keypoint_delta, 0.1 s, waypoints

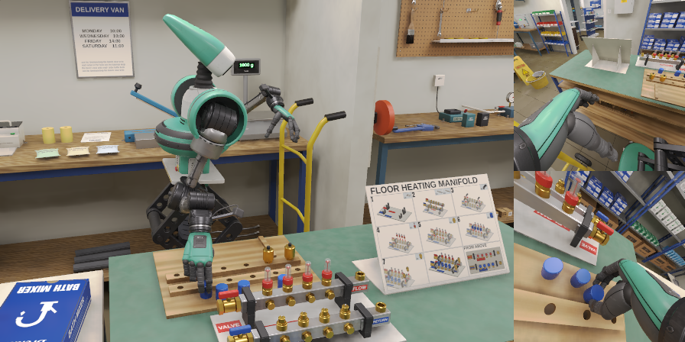R -129 678 1096, 0 100 0, 4 0 -100, 25, tips 15 23 124, 24 64 126, 6 63 125, -10 40 64, -21 39 58. L 97 461 1846, -25 84 -47, -86 3 52, 96, tips 15 12 123, 21 -106 124, 4 -106 125, -13 -107 122, -28 -104 102. Base. Camera 724, 0 31 95, 100 -1 0

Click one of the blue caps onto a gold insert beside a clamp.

R500485500501500485499500515t501511498i499495499m500495498r500500497l501500497 L501499500 B500500500
